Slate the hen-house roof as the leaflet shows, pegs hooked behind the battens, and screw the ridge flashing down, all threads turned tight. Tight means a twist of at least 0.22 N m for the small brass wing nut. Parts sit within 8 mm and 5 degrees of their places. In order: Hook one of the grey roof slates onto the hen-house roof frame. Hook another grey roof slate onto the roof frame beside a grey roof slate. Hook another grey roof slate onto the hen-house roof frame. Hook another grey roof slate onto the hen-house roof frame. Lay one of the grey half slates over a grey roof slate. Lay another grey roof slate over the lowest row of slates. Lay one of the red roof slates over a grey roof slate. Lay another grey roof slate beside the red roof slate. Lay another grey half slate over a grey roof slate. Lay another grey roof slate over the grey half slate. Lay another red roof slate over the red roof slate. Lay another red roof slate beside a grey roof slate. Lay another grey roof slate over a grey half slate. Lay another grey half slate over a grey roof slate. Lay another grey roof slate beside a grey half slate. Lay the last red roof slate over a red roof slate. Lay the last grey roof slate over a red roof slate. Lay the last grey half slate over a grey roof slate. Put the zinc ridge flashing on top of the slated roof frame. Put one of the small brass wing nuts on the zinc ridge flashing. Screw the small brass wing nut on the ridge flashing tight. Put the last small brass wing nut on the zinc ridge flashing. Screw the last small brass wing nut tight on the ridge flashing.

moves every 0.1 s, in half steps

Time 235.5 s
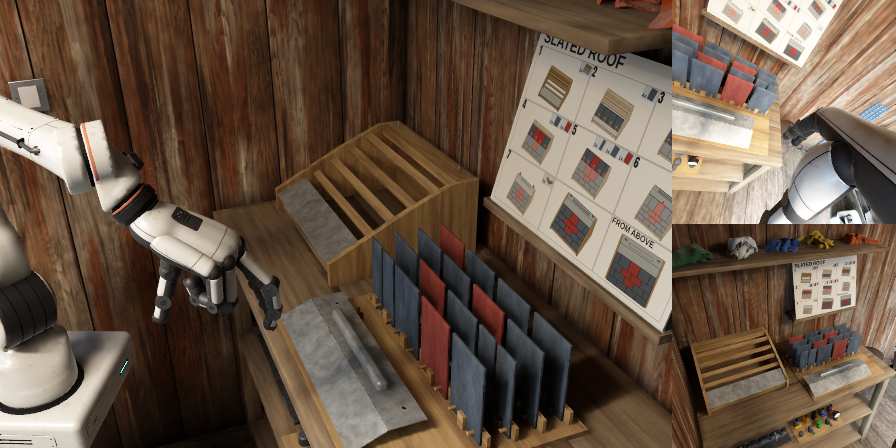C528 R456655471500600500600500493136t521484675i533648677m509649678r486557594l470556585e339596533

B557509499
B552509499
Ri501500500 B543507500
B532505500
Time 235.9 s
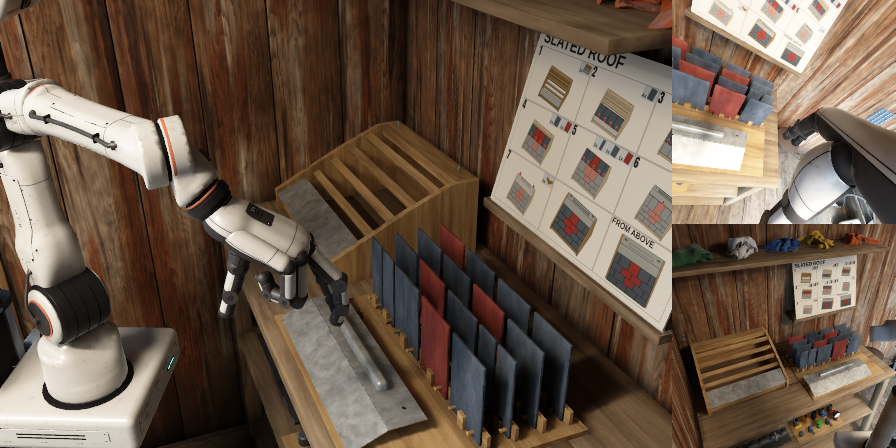C528 R478655472499600500600501493136t521484675i534648677m509649678r486557594l470556585e363596534

B519503500
hold
hold
hold
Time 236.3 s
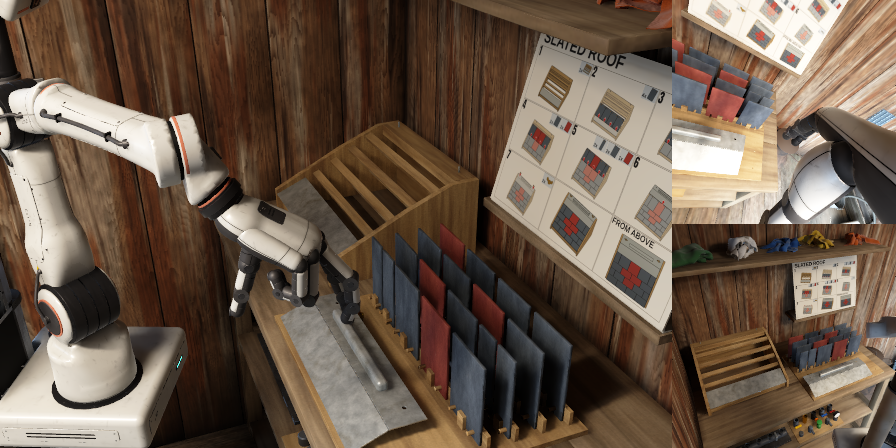C528 R480655472499600500600501493136t521484675i534648677m509649678r486557594l470556585e367596535

hold
hold
hold
hold
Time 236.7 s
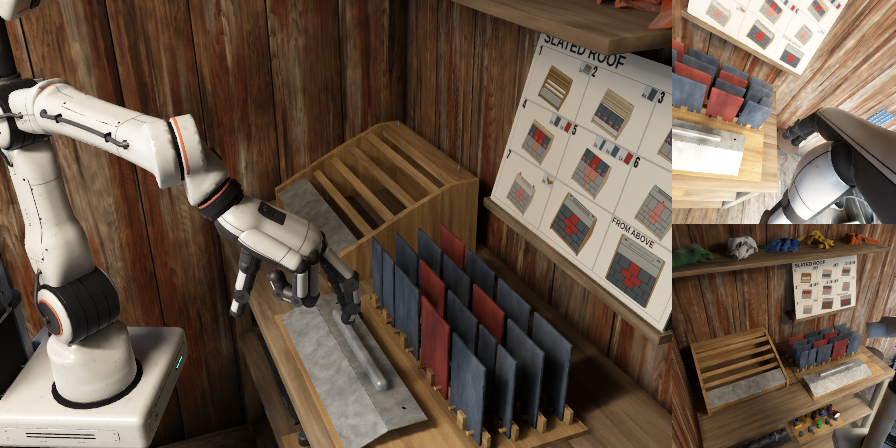C528 R480655472499600500600501493136t521484675i534648677m509649678r486557594l470556585e367596535

R516506522500496500500t500501500i500497501m500499500
R532516546502492500500t500506501i500490501m500493500
R545522566502490498500t500511501i500486501m500488500
R553524575502490498500t500515501i500489500m500488500
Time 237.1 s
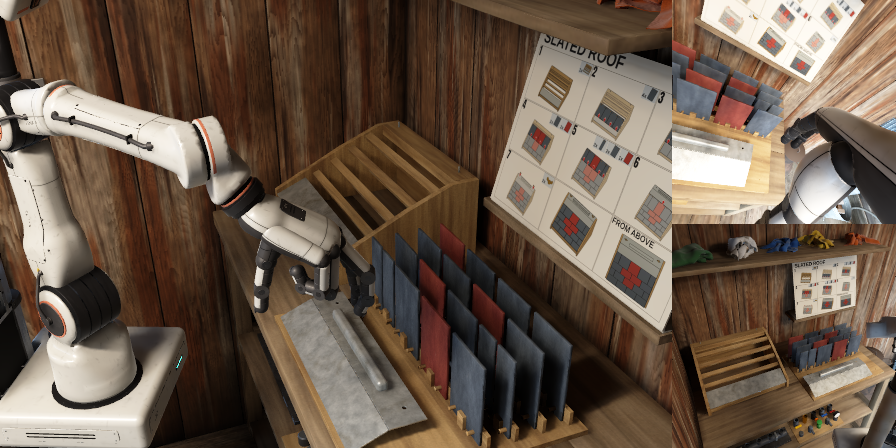C528 R488659483500600500600500499123t521493676i534635678m509640678r486557594l470556585e368596533

R556524582504488497500t500513500i500490499m500488500
R556524582504486497500t500512500i500489500m500488500
R554522583504486497500t500513500i500488500m500488500
R554520583504488497500t500513500i500487500m500488500
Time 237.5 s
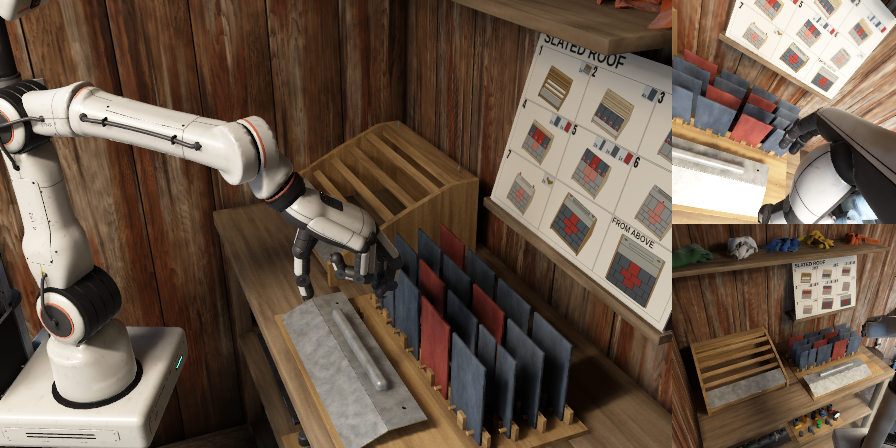C528 R500664501499600502600500509091t522510677i534621678m509624678r486557594l470556585e371595529

R553518581504488497500t500512500i500488500m500488500
R553518581504488497500t500510500i500488500m500488500
R556518582502488498500t500510500i500488500m500488500
R554518584502488498500t500509500i500488500m500488500
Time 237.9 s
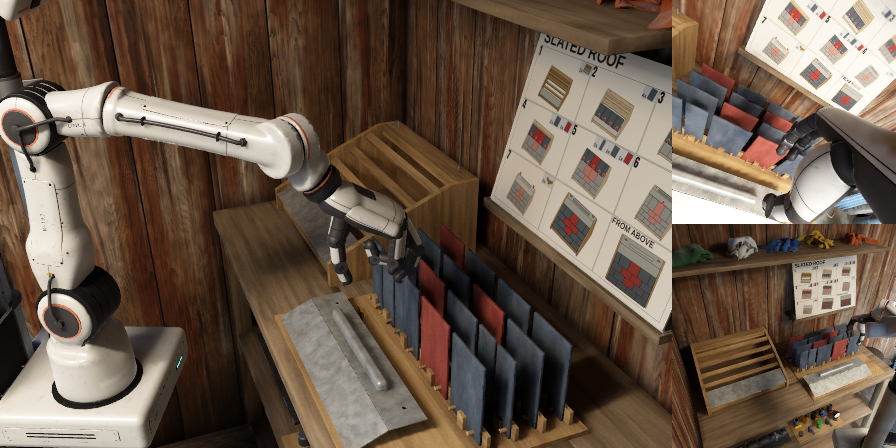C528 R513668519499600502598501518062t522524677i534605678m509609678r486557594l470556585e379595526

R552518587502488498500t500509500i500488500m500488500
R550520583502488498500t500509500i500488500m500488500
R550520585502488498500t500510500i500487500m500488500
R550520585501490496500t500510500i500494500m500488500
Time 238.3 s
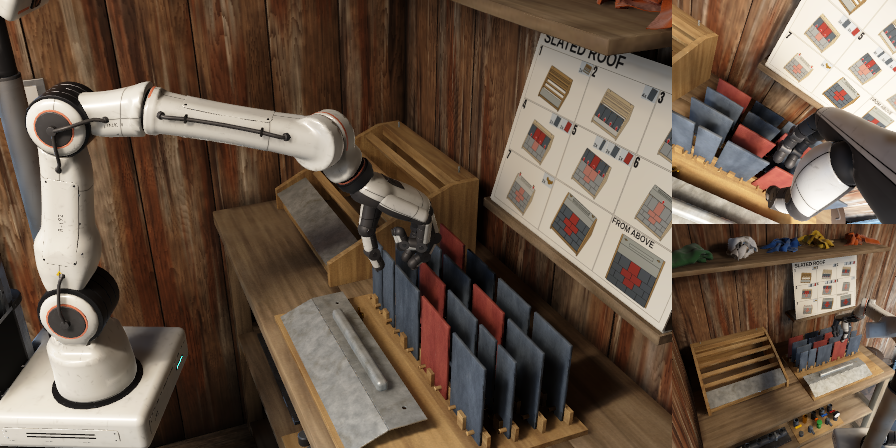C528 R524673538499600501596501527035t522535677i534590678m509593678r486557594l470556585e391596526

R548522583499490496500t500510500i500495500m500495500
R545528578499492496500t500510500m500495500
R528536550500494498500t500507498i499493498m500495498r500501499l500500498
R509538521500496498500t499500500i500499500m500498500r500501500l500500499
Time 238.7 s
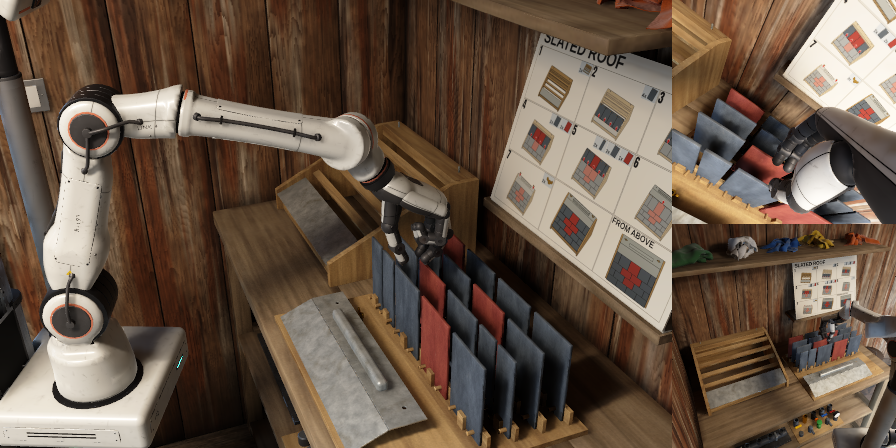C528 R532680551499600499595501532017t522546676i533584677m509585677r486557593l470556584e401598528

R501524504t500502500i500499500m500499500
R498508500t501513497i499495499m500495498r499500498l500500498
Rt500501500i500501500m501500500r500500501l500500501
Rt499498501m500502501r500500501
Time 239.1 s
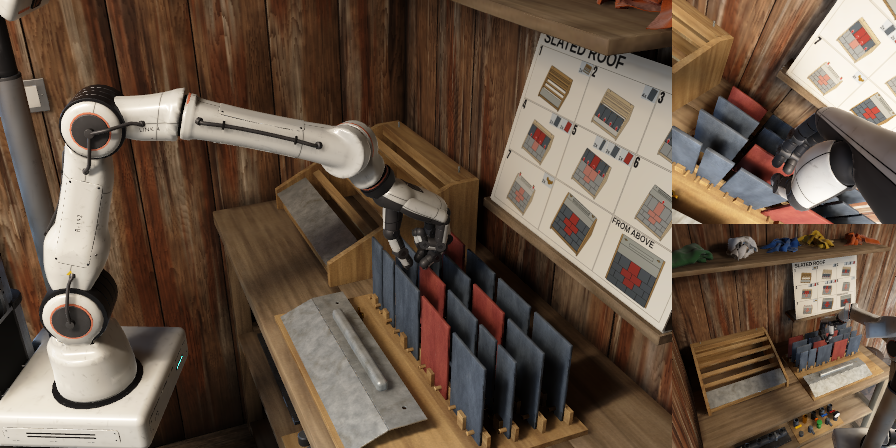C528 R533683552500600500595500532011t522551675i533583677m509584677r486557593l470556584e402598528

hold
Rt500498501
R498496498
R495496497
hold
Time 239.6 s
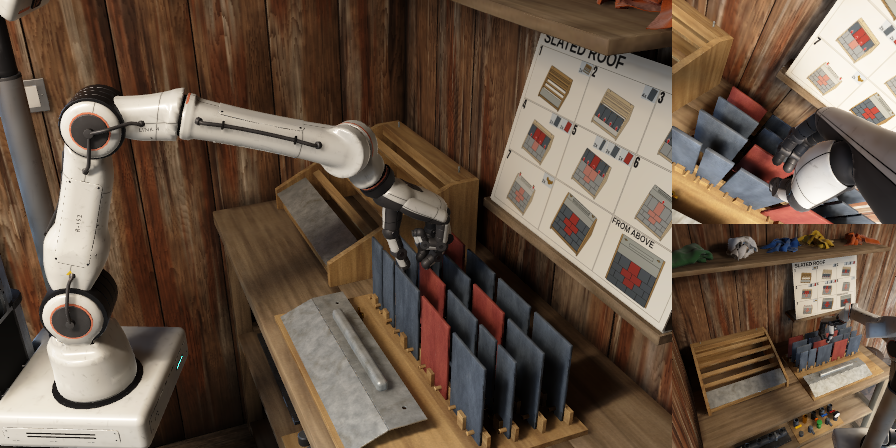C528 R533682551500600500595500532018t521547677i534586678m509586678r486557594l470556585e402598528

hold
hold
R489510498
R481524495
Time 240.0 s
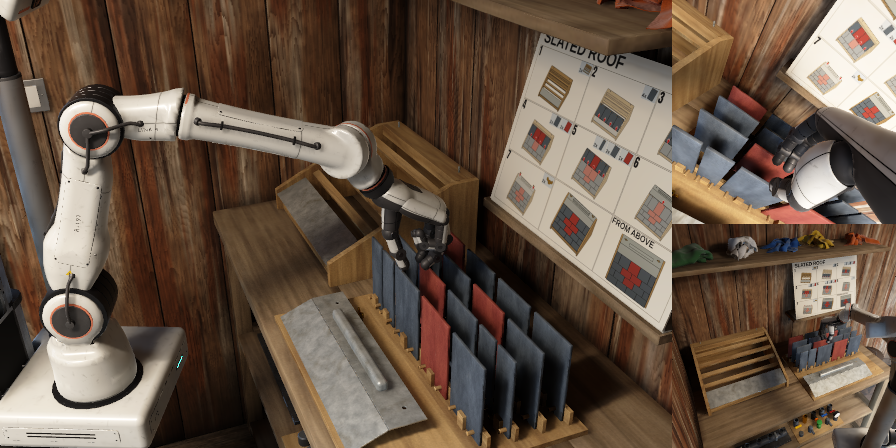C528 R532683551500600500595500532018t521547677i534586678m509586678r486557594l470556585e401598528

R479534495
R483538497
R491544497
R498544498
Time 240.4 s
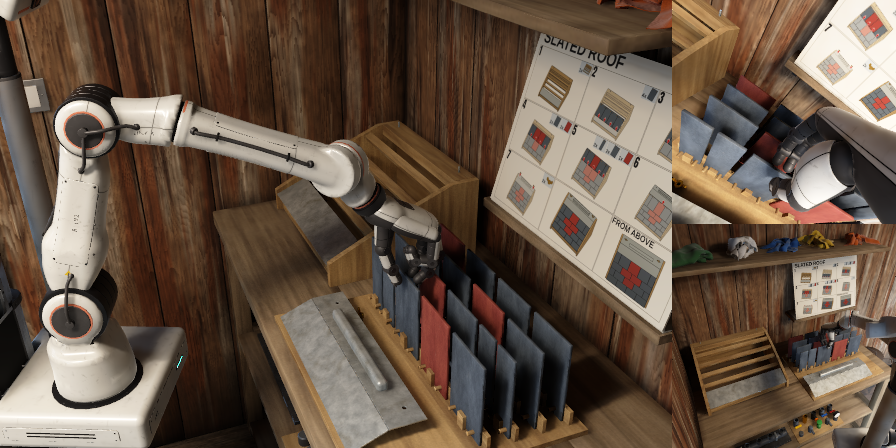C528 R529692551500600500595500532018t521547677i534586678m509586678r486557594l470556585e400598528

R498528498
hold
R498496498
hold
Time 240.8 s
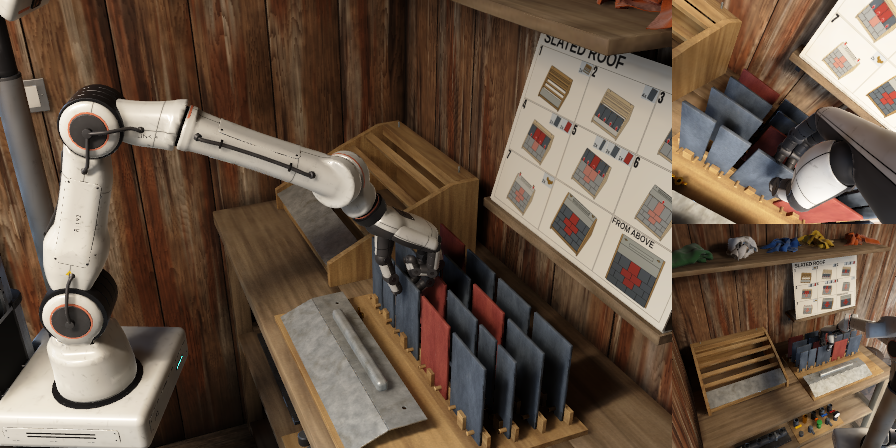C528 R529696551500600500595500532018t521547677i534586678m509586678r486557594l470556585e401598528

Rt500504500i500498500m500497500
Rt500506500i500495500m500495500
Rt500506500m500495500
Rt500505500i500495500m500495500
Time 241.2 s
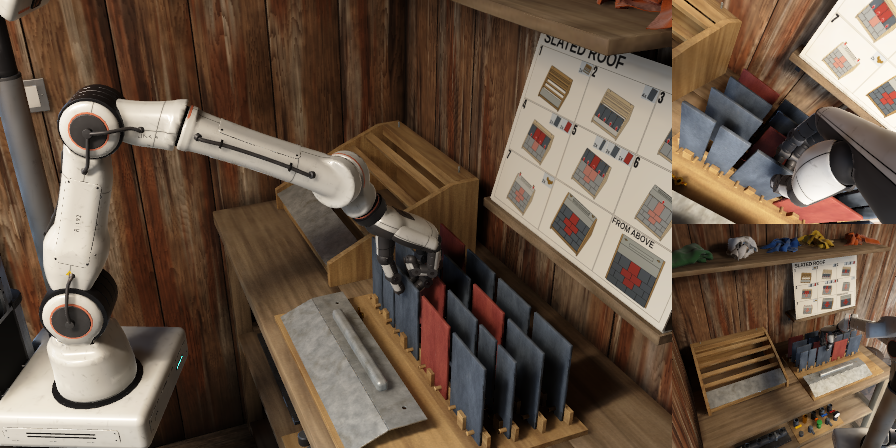C528 R529696551500600500595500532007t521553677i534581678m509581678r486557594l470556585e401598528

Rt500505500i500495500m500495500
Rt500505500i500495500m500494500
Rt500500499i500497500m500500499
Rt501511496i499496498m500495497r500500498l501500498
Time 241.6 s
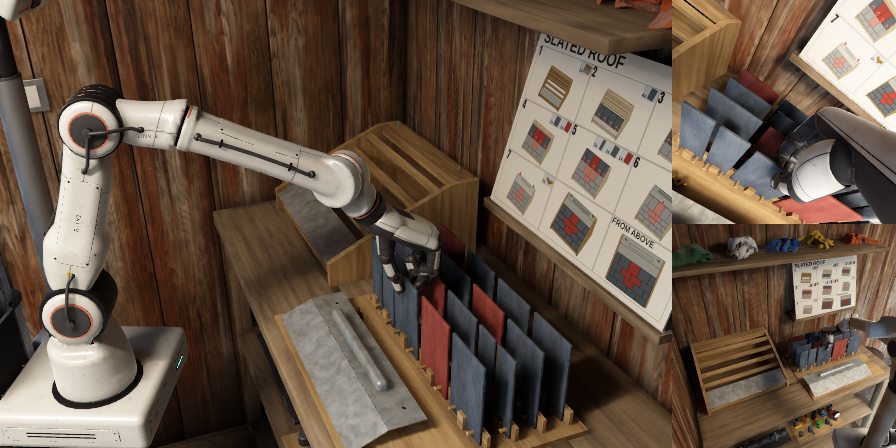C528 R529696551500600500595500532003t521553677i534578679m509579678r486557594l470556585e401598528

Rt502521492i498492496m500491495r500500496l501500496
Rt503529489i497488495m499487494r500500496
R498492500r500500496l501501496
R498464500r500500496l501501496
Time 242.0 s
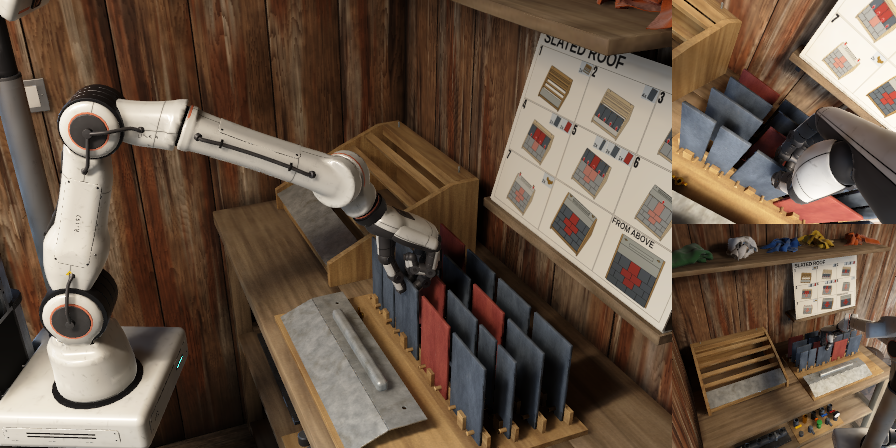C528 R529695551500600500595500532000t521556676i534578678m509578678r486557589l470556580e401598528

R496432499t503526490r500500496
R489404498497496496500r499501496l500501497
R479392497497492494500r499501496l500501497
R462392500497490492500
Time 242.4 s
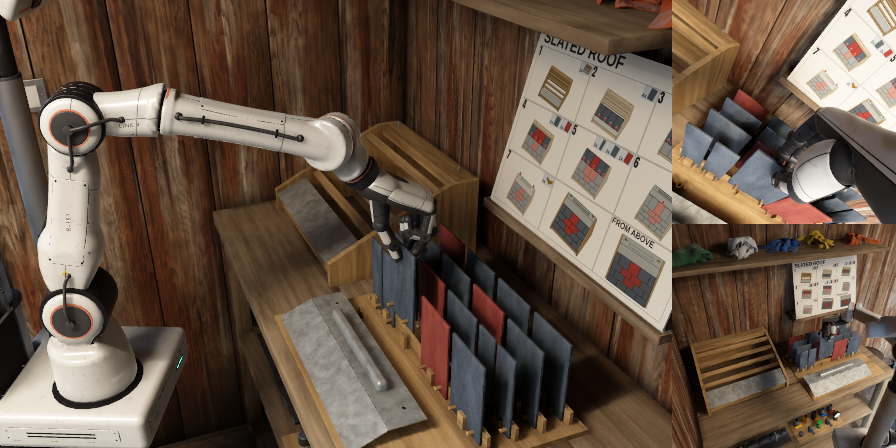C528 R526675551503600499593497536000t521557676i534578678m509578678r486558584l470558576e394597528

R442400505496490490500i497487495r500501496l500501497
R429414513498490488500
R423422523500490486500
R417432538503490483500r500502499l500501499
